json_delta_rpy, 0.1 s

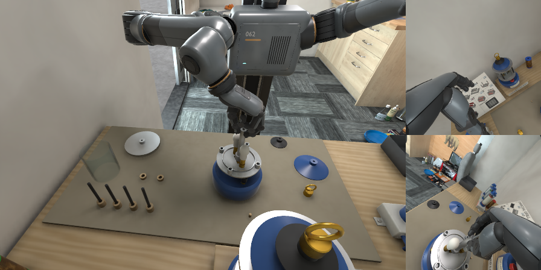R 548 -110 228, 0 -1 -100, 9 100 -1, 7, tips 17 35 122, 25 59 124, 6 58 123, -13 42 57. L 610 119 500, -1 0 -100, -100 0 1, 96, tips 17 13 122, 29 -106 123, 6 -107 125, -18 -107 121. Base. Camera 952 -176 562, -75 -7 -66, -8 100 -2

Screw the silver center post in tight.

{"right": {"position": {"x": -0.3, "y": 0.2, "z": -0.5}, "rotation": {"roll": 0.1, "pitch": 0.0, "yaw": -10.1}, "grip": 0.00}}
